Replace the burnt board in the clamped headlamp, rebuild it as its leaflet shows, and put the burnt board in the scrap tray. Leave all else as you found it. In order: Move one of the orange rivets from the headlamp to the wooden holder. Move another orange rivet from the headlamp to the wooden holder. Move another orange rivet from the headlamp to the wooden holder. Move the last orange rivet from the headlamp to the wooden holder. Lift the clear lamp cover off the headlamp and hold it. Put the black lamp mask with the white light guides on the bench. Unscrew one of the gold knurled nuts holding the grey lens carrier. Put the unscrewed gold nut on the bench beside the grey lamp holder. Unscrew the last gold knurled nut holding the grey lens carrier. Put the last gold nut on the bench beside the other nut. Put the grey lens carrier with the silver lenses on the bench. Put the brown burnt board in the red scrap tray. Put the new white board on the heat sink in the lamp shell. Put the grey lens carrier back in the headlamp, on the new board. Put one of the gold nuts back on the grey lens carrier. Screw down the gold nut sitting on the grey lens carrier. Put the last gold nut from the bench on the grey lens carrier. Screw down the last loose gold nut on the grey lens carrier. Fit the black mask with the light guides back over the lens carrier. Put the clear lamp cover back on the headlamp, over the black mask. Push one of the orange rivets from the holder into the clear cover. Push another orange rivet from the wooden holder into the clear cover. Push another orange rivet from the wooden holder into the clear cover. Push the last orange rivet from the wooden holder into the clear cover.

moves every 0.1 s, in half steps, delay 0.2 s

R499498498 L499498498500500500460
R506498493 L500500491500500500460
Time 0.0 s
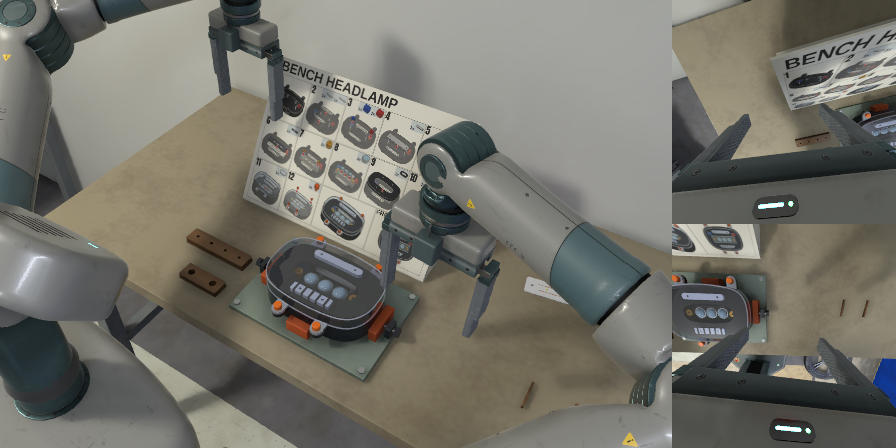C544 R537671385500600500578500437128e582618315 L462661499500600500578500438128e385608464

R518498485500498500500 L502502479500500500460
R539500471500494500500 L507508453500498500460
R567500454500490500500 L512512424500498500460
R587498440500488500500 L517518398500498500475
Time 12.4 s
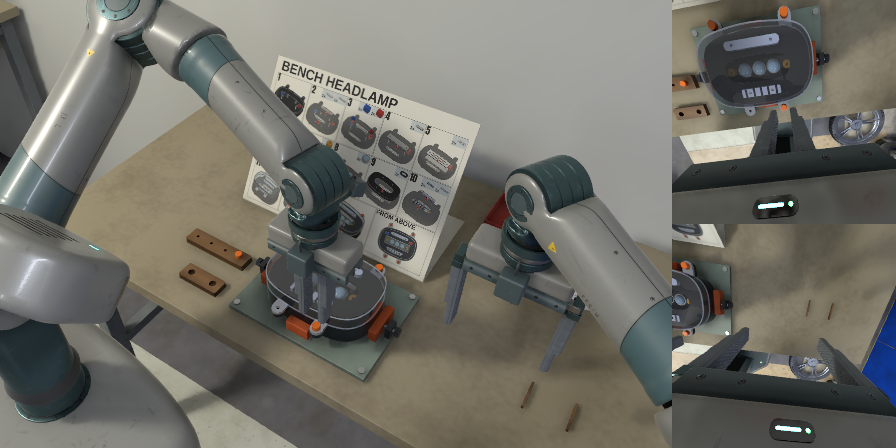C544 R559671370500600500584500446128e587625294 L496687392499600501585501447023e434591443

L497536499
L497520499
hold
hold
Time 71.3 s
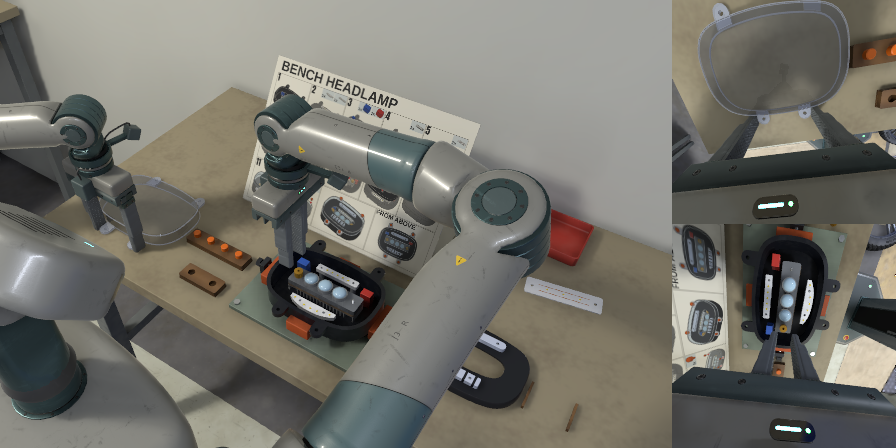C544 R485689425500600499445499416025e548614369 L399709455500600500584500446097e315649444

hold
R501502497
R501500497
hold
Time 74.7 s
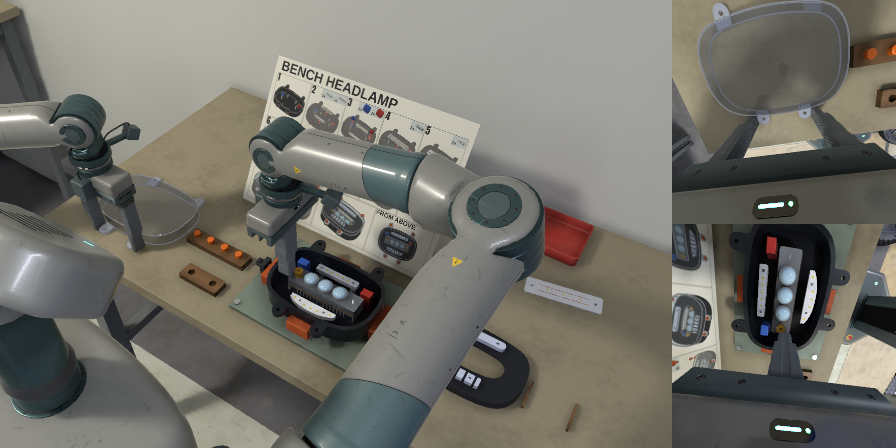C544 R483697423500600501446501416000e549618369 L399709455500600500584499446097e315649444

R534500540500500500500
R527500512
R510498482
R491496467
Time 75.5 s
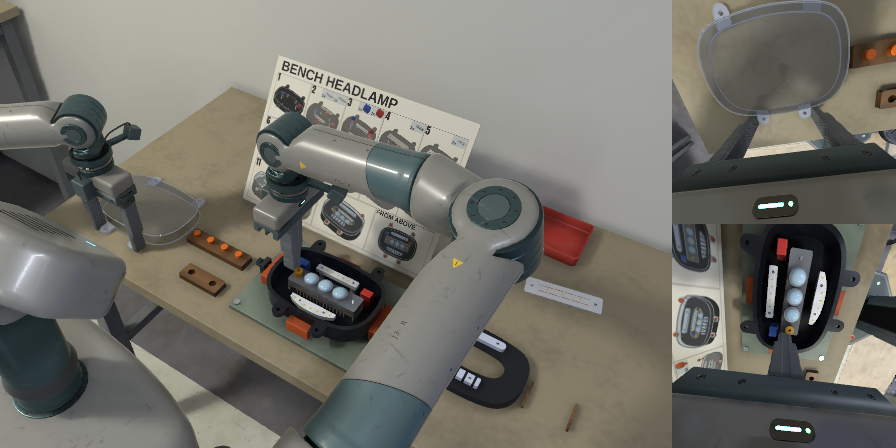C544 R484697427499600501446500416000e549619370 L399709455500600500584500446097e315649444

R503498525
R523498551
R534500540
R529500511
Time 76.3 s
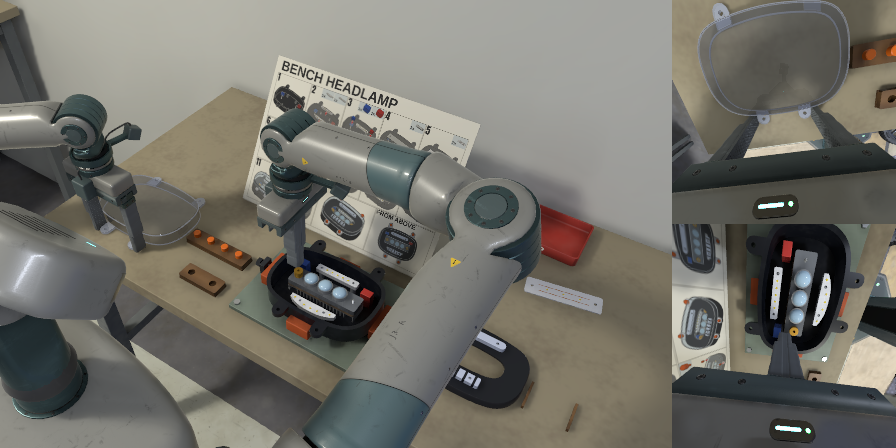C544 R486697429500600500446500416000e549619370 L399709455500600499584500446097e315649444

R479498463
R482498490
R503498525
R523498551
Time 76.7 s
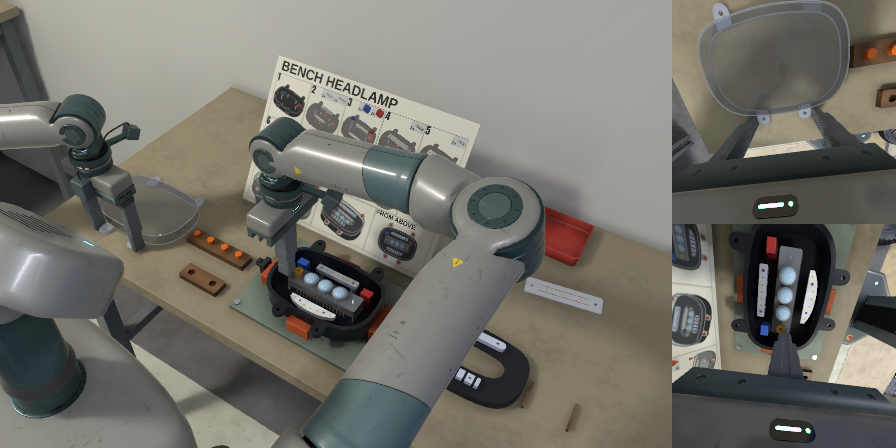C544 R483697423499600501446501416000e549618369 L399709455500600500584499446097e315649444

R534498540
R527498512e506500495
R510498482
R492498468
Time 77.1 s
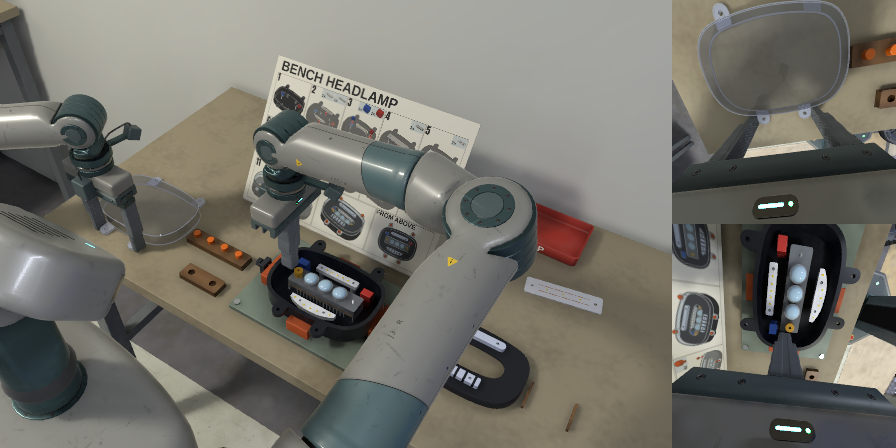C544 R485697429500600500446500416000e548620371 L399709455500600500584500446097e315649444

R481498458
R480498452
R480498465
R482498490
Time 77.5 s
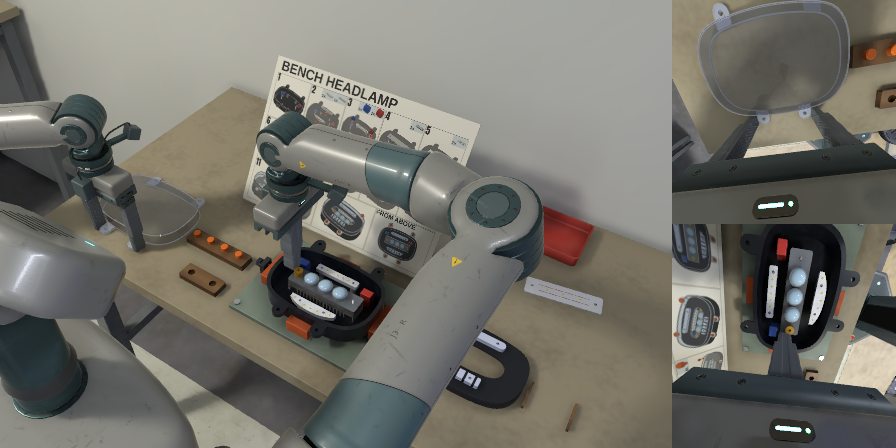C544 R484697427499600501446501416000e549618370 L399709455500600500584500446097e315649444

R503498525
R523498551
R534500540
R529500511
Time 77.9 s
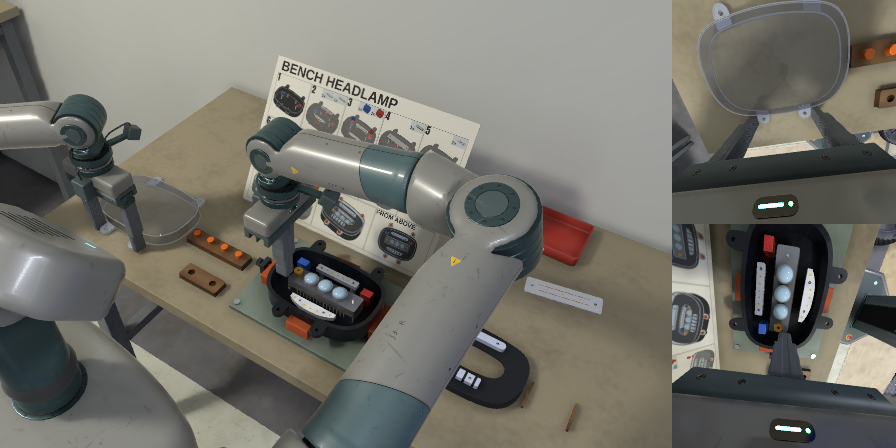C544 R482696424500600501446500416000e548618370 L399709455500600500584500446097e315648444

R510498482
R491498467
R481498458
R480498452
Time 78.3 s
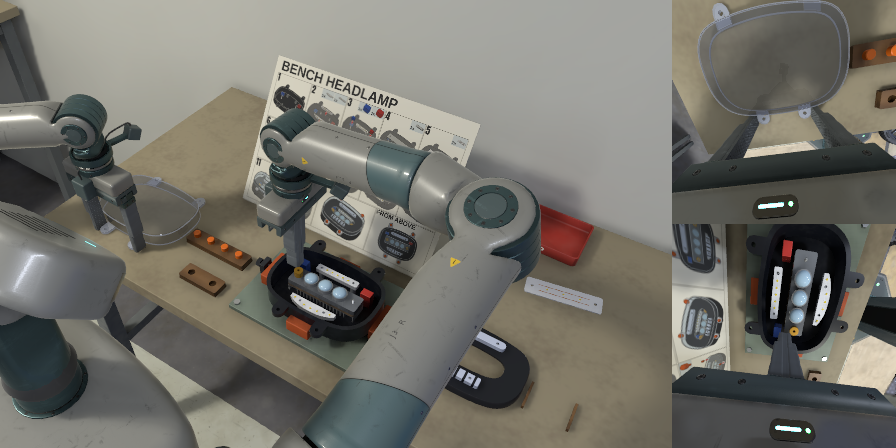C544 R487697428500600500446500416000e549619370 L399709455500600500584500446097e315649444

R480498465
R484498490
R503498525
R523498551
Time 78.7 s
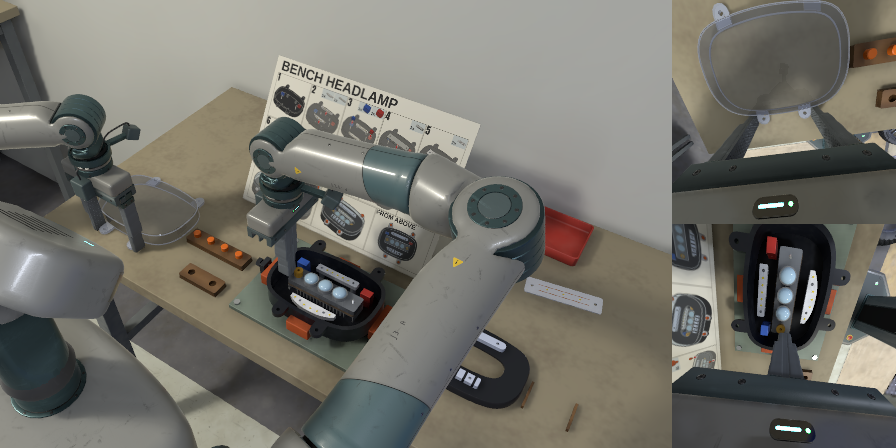C544 R483697423499600501446501416000e549618370 L399709455500600500584499446097e315649444

R534498540
R527498512
R510498482e508492490
R491498467
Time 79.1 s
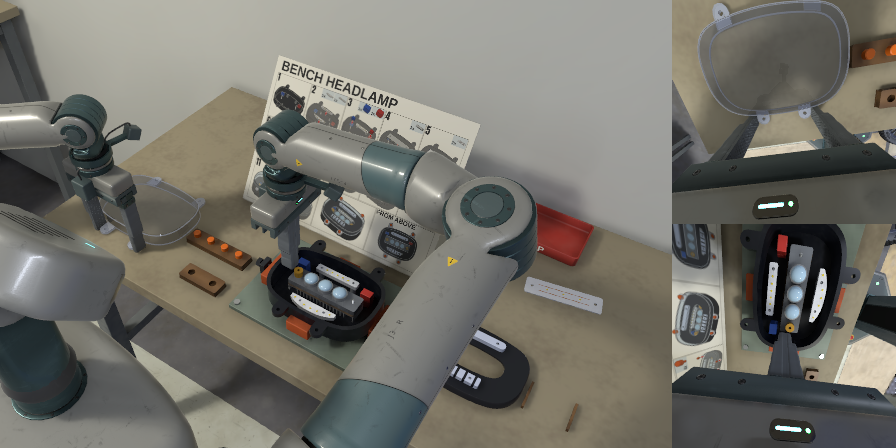C544 R484697428500600500446500416000e548620371 L399709455500600500584500446097e315649444

R481498458
R479498450
R480498465
R482498490
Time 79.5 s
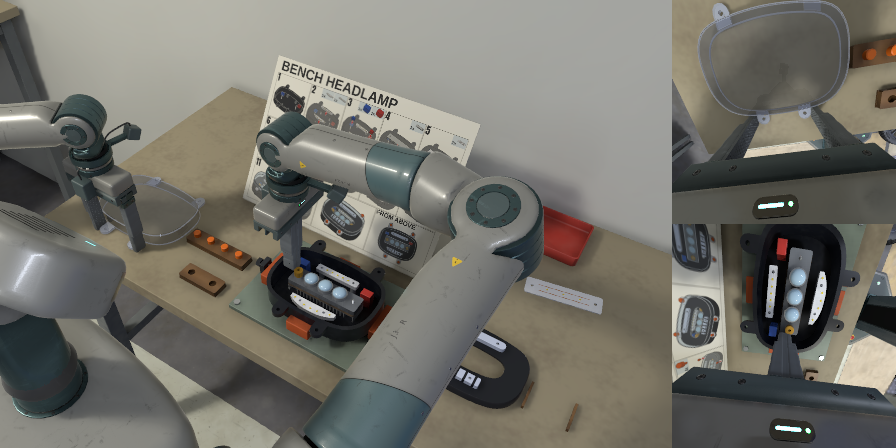C544 R484697427499600501446501416000e549618370 L399709455500600500584500446097e315649444

R503498525
R521498552
R529500548
hold
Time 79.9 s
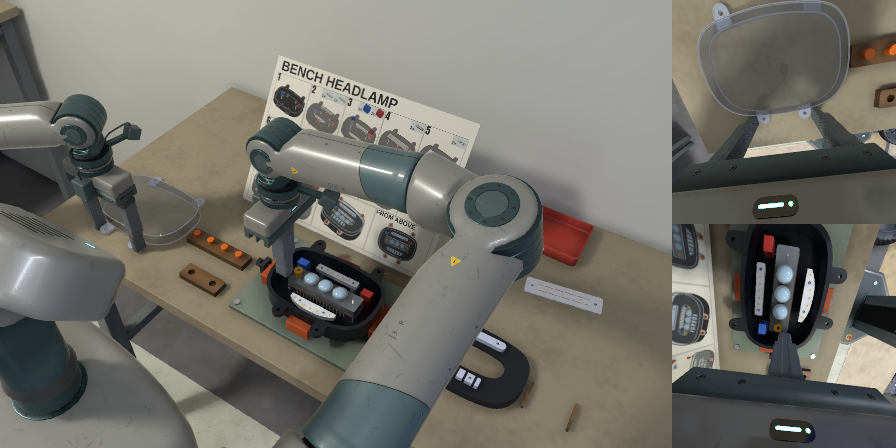C544 R482697424500600501446500416000e548618370 L399709455500600500584500446097e315648444

hold
hold
hold
hold
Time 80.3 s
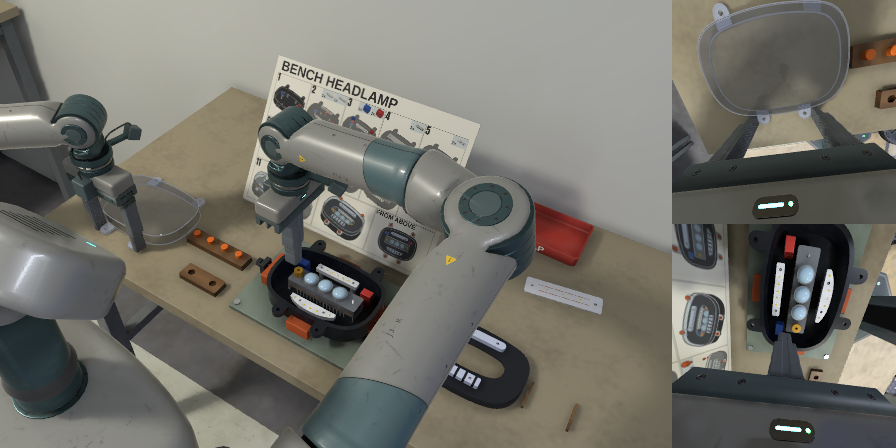C544 R486697430500600500446500416000e547620372 L399709455500600500584500446097e315649444

R507498490
R509498481
R502498471
R489498466
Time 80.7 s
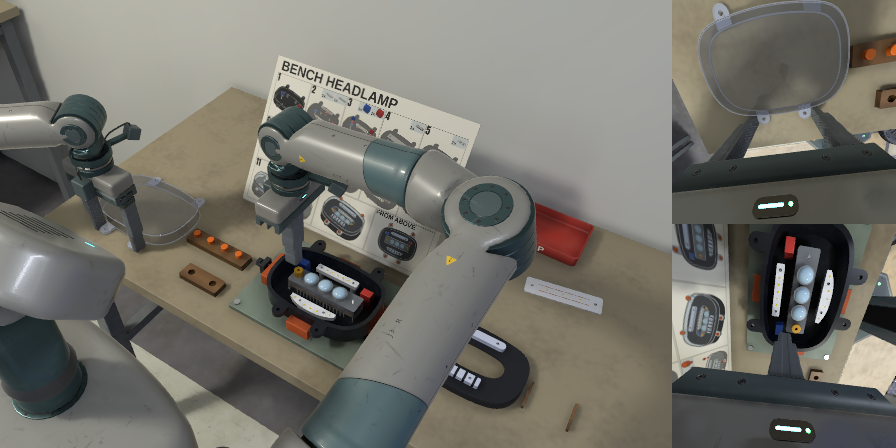C544 R486697430500600500446500416000e547620372 L399709455500600500584500446097e315649444

R481498458
R480498452
R480498465
R483498492
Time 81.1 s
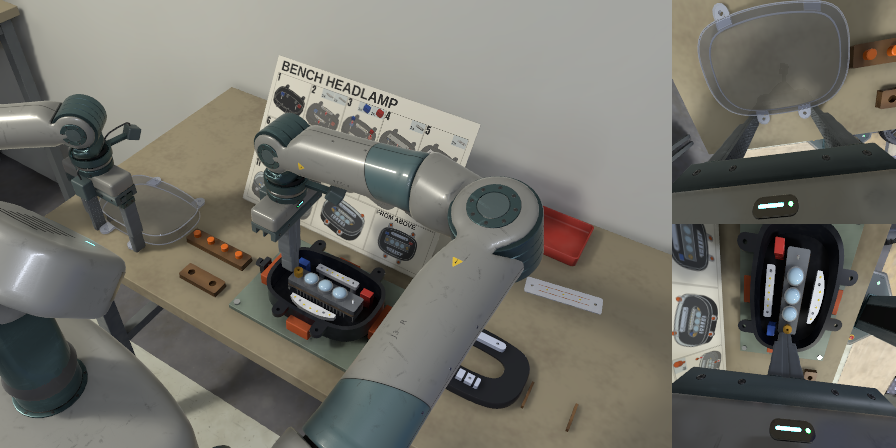C544 R484697426499600501446501416000e549619370 L399709455500600499584499446097e315649444

R504498527
R523498551
R534500540
R529498511
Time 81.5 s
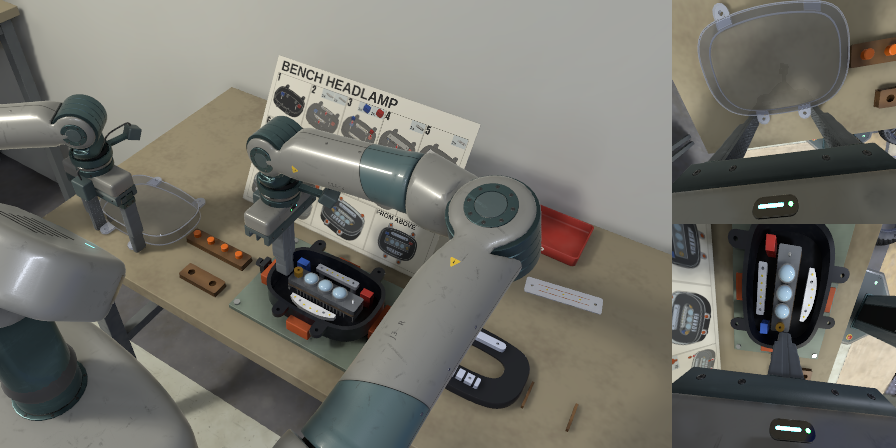C544 R482697424500600501446500416000e548618370 L399709455500600500584500446097e315648444

R510498482e508492490
R491496467
R481498458
R480498452
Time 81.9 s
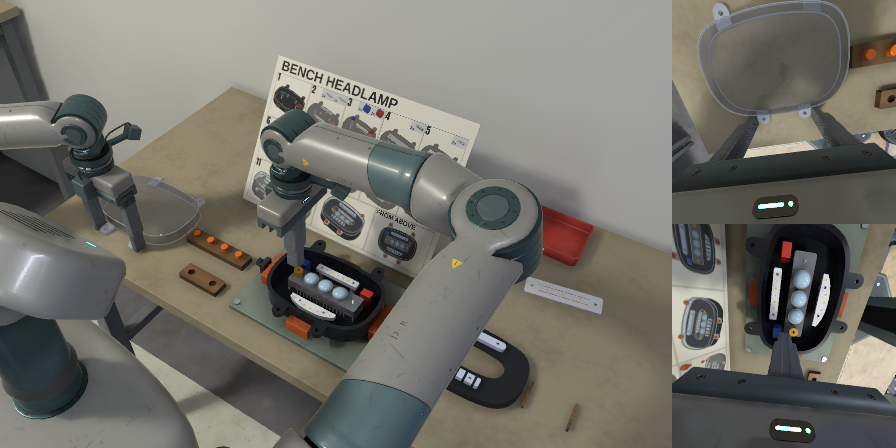C544 R487697428500600500446500416000e549620370 L399709455500600500584500446097e315649444

R480498465
R482498490
R503498525
R523498551
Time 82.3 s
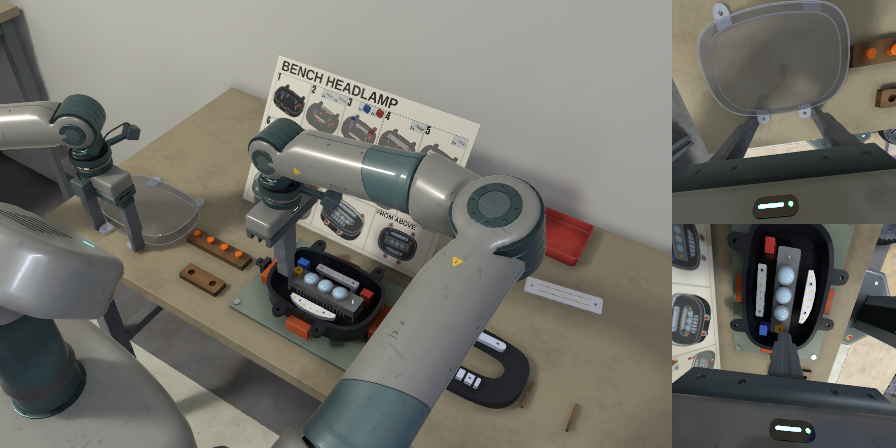C544 R482697423500600501446501416000e549617369 L399709455500600500584500446097e315649444

R534500540
R529500511
R510498482
R492496468
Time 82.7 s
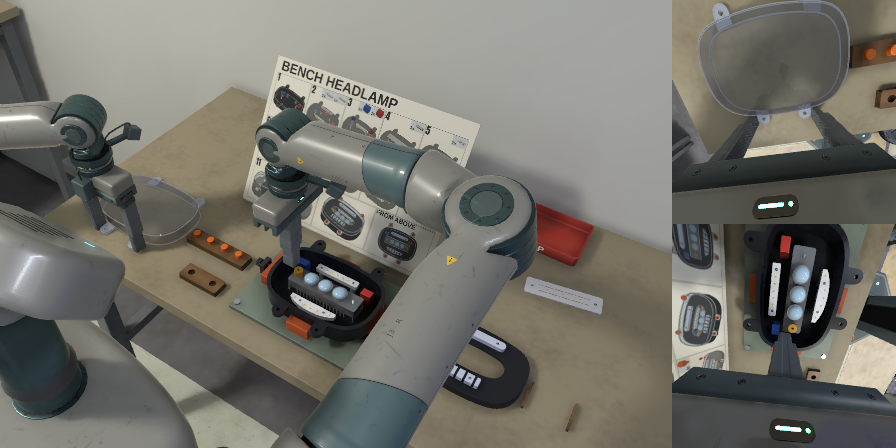C544 R485697429500600500446500416000e547619371 L399709455500600500584500446097e315649444

R481498458
R480498452
R479498463
R480496485
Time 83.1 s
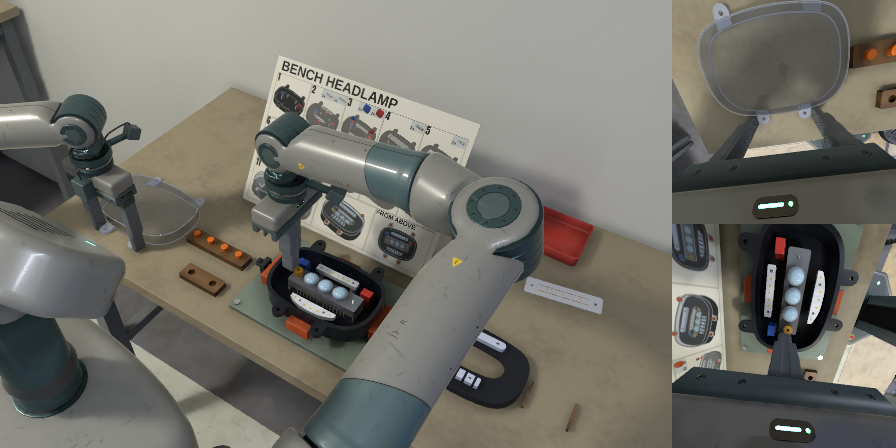C544 R484697426499600501446501416000e549619370 L399709455500600499584499446097e315649444

R486490502
R492484512
R505482515
R514484516
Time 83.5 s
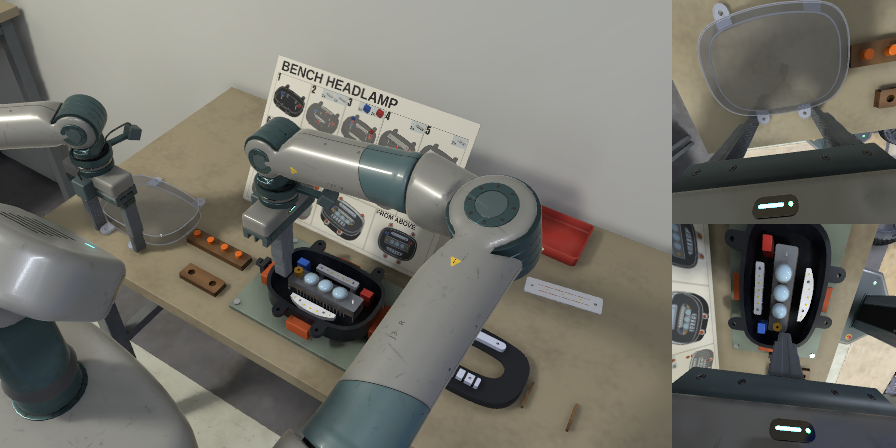C544 R482696423500600500446500416000e548618370 L399709455500600500584500446097e315648444

R516488510
hold
hold
hold
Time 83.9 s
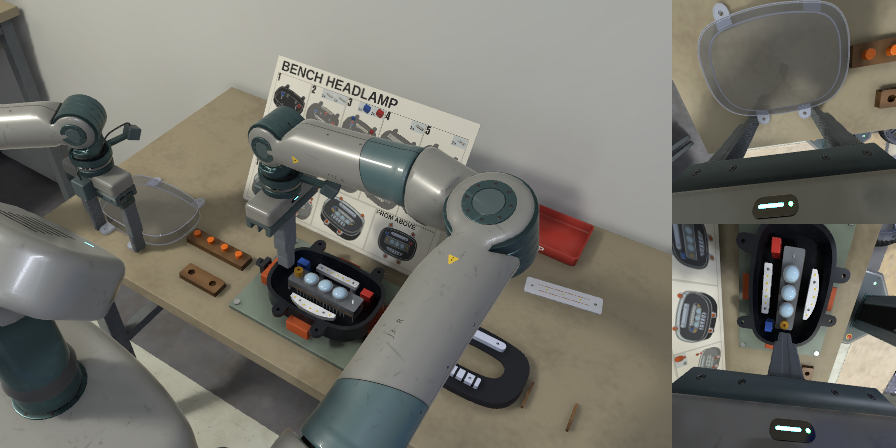C544 R483694426500600500446500416000e547617371 L399709455500600500584500446097e315649444

hold
R507500497500504500523
R515500493500508500500
R525502487500516500500
R528506480500518500500
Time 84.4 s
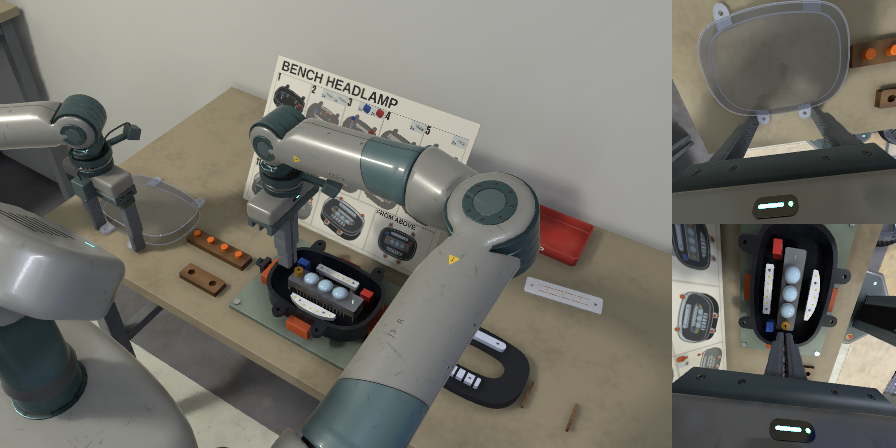C544 R483694426500600500446500416003e548617370 L399709455500600500584500446097e315649444

R522512481502518499500
R512518488500516500500e508502494
R504516494500510500500
hold
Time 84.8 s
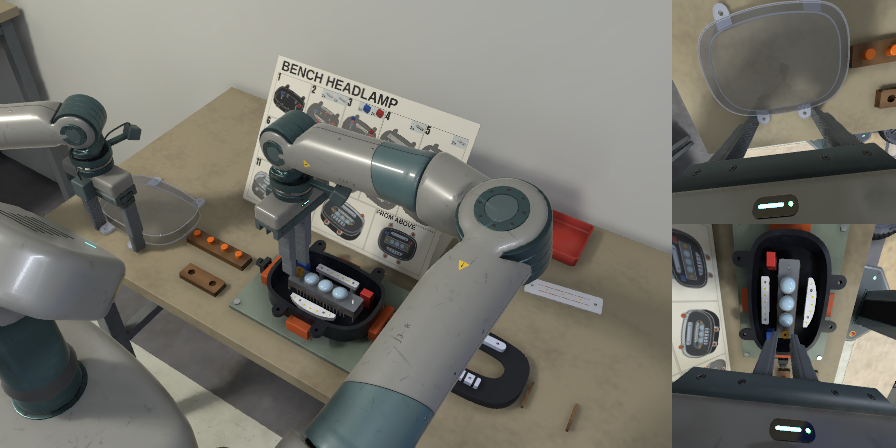C544 R487695424500600500438500422023e551617368 L399709455500600500584500446097e315649444

hold
hold
hold
R501498497500500500477
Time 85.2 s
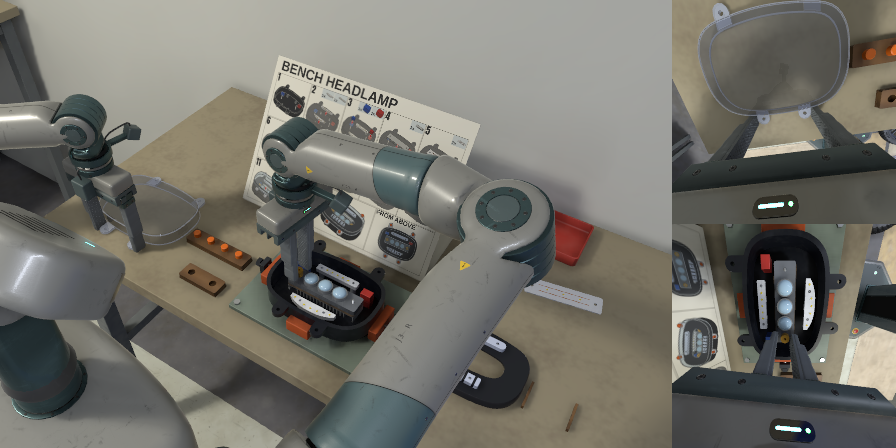C544 R488697424500600500435500424023e551617368 L399709455500600500584500446097e315649444

hold
hold
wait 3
R502496499502482499500
R501494497502462499500
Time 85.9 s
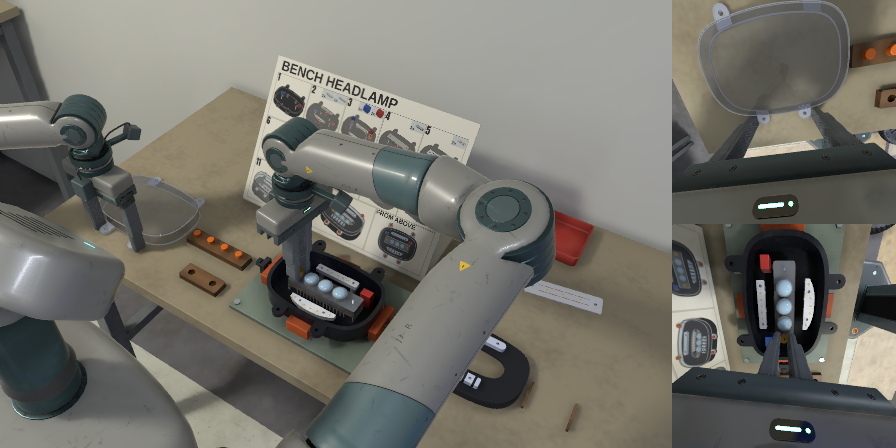C544 R488697423500600500435500424014e551617368 L399709455500600500584500446097e315648444

R501490497502450499500
R502490499500450500500
R501492497500464500500
hold
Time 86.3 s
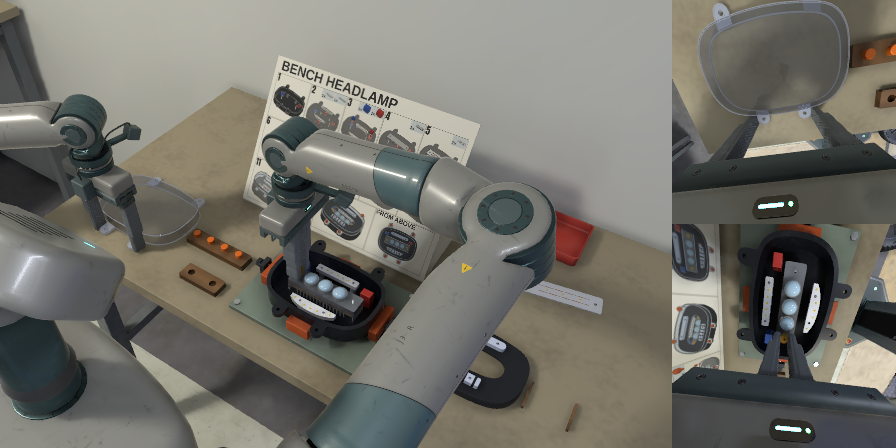C544 R488696423500600500450500413014e551618368 L399709455500600500584500446097e315648444

hold
hold
hold
R501486497
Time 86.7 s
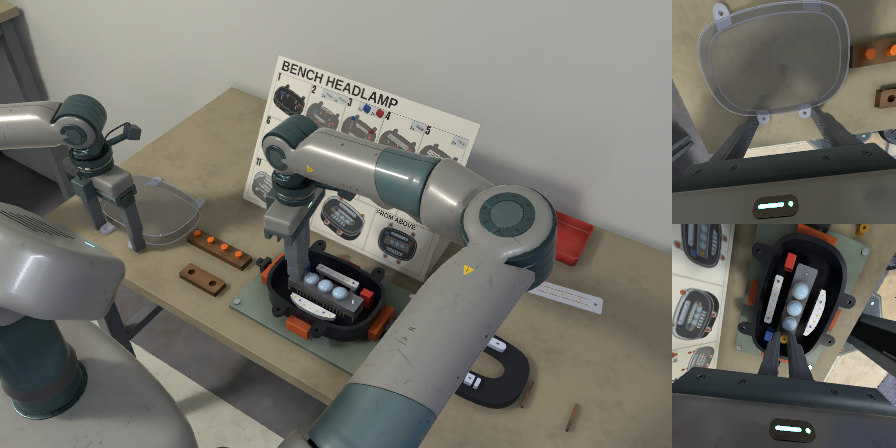C544 R488696423500600500461500408014e552619368 L399709455500600500584500446097e315648444

R502472495
R516454482500502500500
R531448462500504500500
R552464436500506500500
R571488415500508500500e565490422
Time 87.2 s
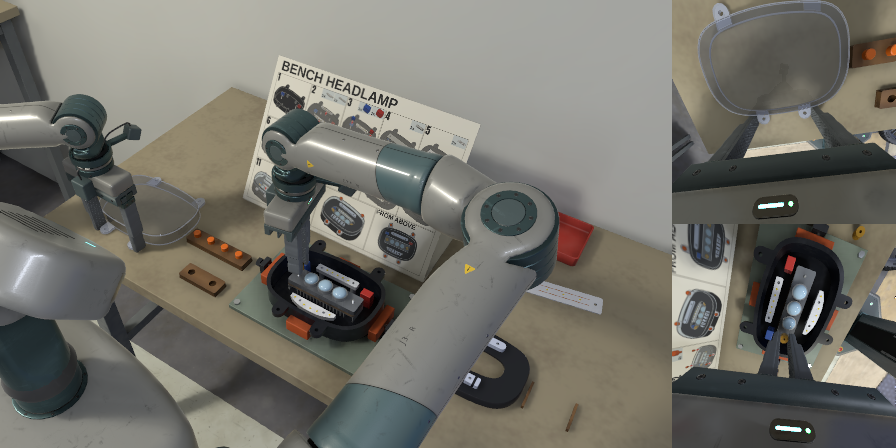C544 R488692423500600500461500408014e552617367 L399709455500600500584500446097e315649444

R582508401500510500500e577500408
R587516396498512501500e579506398
R589518396498512501500
R589518396498510501500
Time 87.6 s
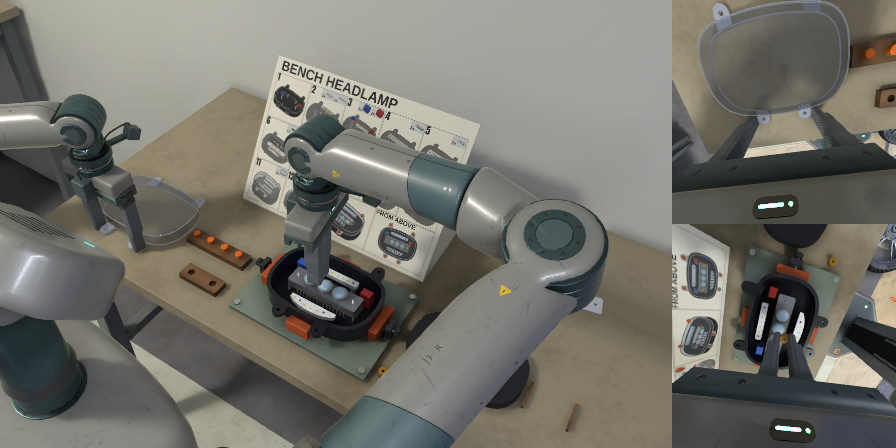C544 R499689411500600501457501410014e562615354 L399709455500600500584499446097e315649444

R589518396497510499500
R588520394499510498500
R586522395499510498500e557526375
R583526398500510500500e548530375
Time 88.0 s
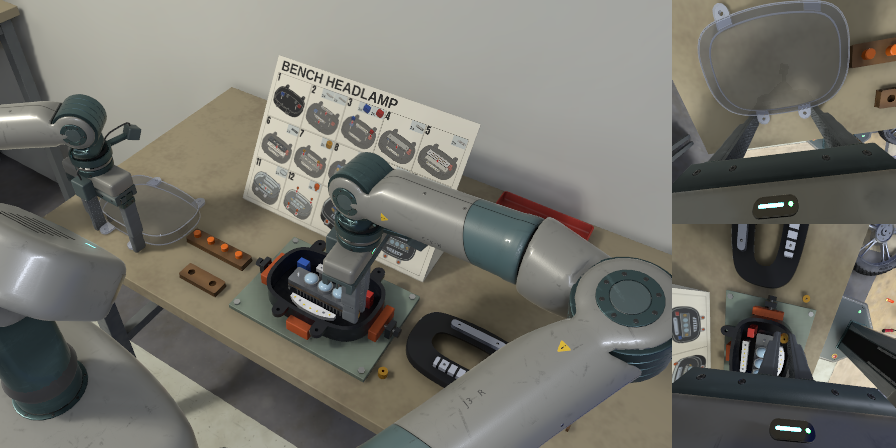C544 R513692395500600501452501412014e575618336 L399709455500600500584499446097e315649444

R568544418498508501500e538538401
R547562443498506501500e528546437
R525564469
R511552486
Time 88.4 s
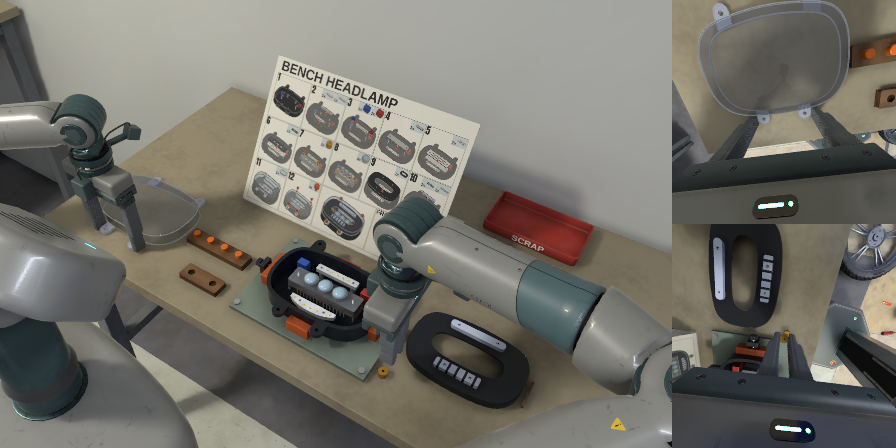C544 R527697379500600501447501415014e584622315 L399709455500600500584500446097e315649444

R504538494
R500528496
hold
hold
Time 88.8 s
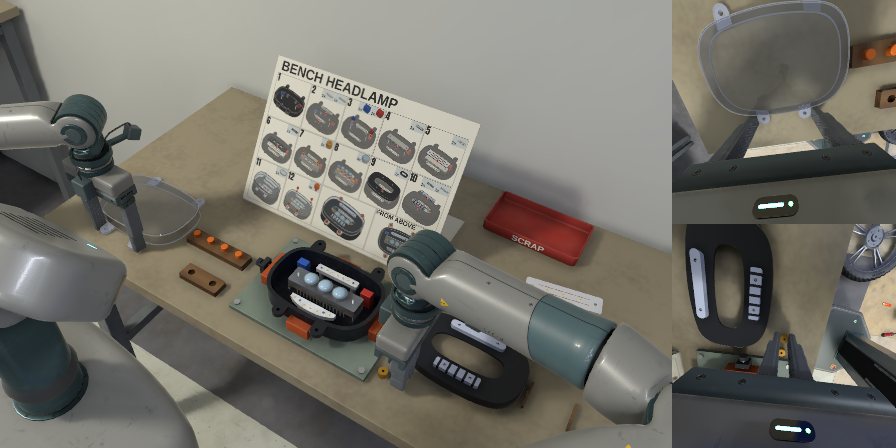C544 R530705375500600500446500416014e586629312 L399709455500600500584500446097e315649444

hold
R499500498500500500524
hold
hold
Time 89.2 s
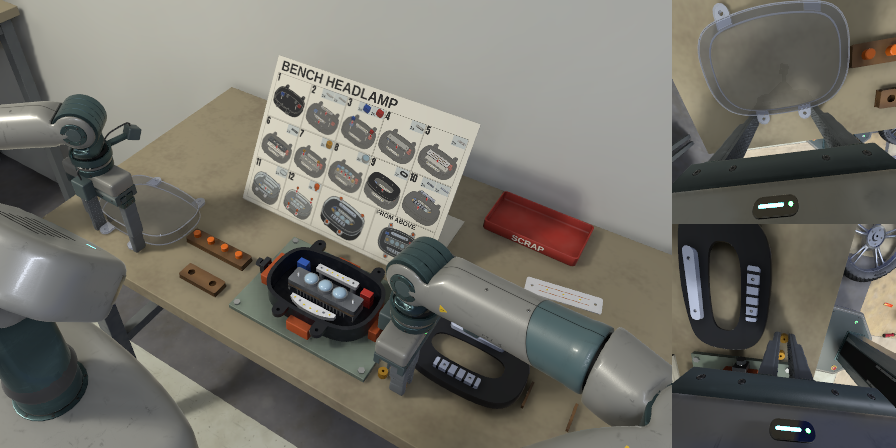C544 R530708375500600500446500416014e586630312 L399709455500600500584500446097e315649444

hold
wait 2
R501496497
R501486497
R501472497
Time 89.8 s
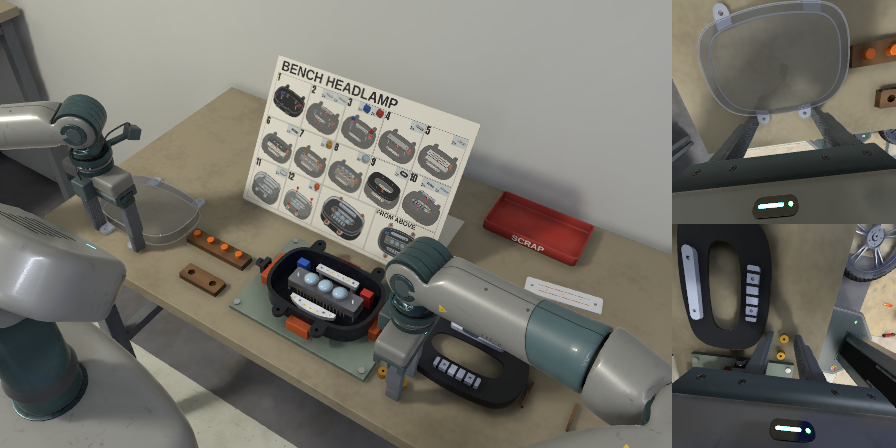C544 R530708375500600500446500416038e586630312 L399709455500600500584500446097e315649444

R500444500
R495422504
R480414524e480446524
R461422549e469442558
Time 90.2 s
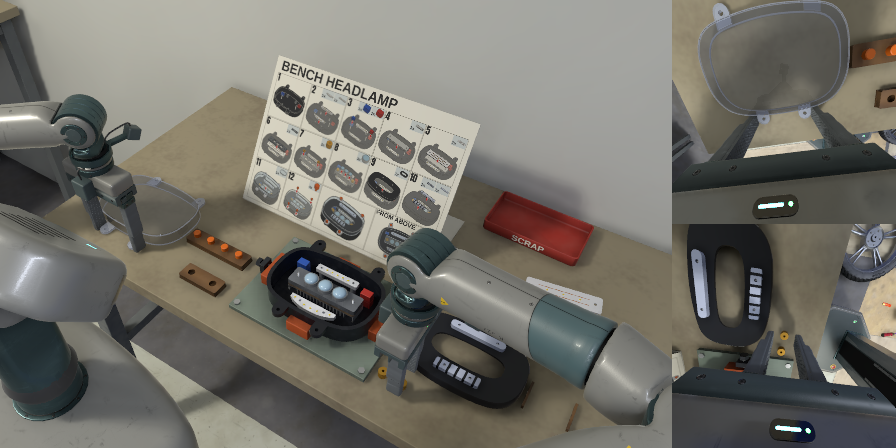C544 R530703375500600500446500416038e586628312 L399709455500600500584500446097e315649444

R442440575e459448593
R431456593e451458615
R423466601e444466622
R420470605
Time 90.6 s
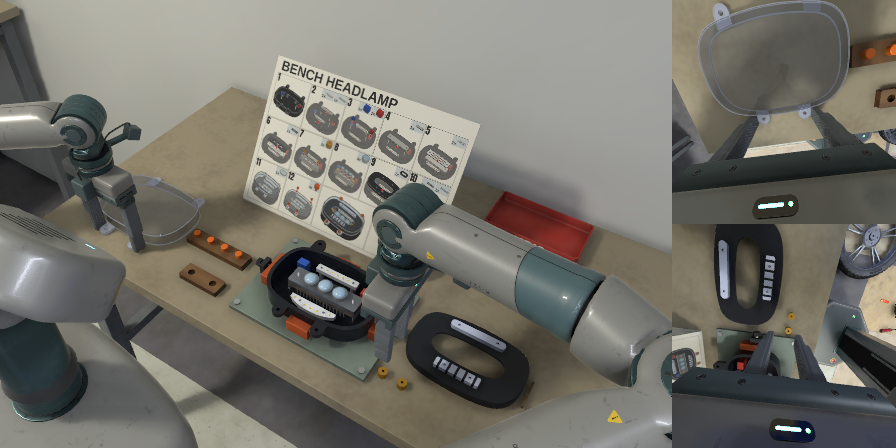C544 R524691384500600500446500416038e582619319 L399709455500600500584500446097e315649444

R418470604
R420472603
R425482596
R435496585
